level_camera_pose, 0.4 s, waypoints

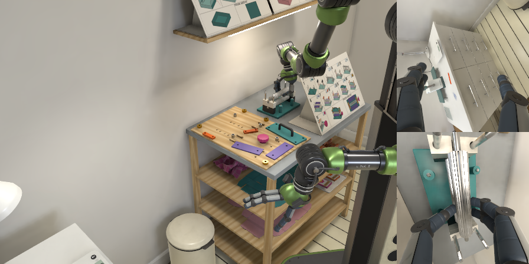R 390 900 1822, -22 94 25, -65 -34 69, 22, tips 0 -19 145, 12 20 147, -12 20 146. L 153 837 856, -76 65 -1, 65 76 1, 126, tips 0 75 145, 12 -74 147, -12 -74 147. Base. Camera 996, -3 52 85, 100 6 0
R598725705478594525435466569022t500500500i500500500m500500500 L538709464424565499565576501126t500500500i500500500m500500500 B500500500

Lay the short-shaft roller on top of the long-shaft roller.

R598728705478594525436466569008t500522491i500481493m500482493
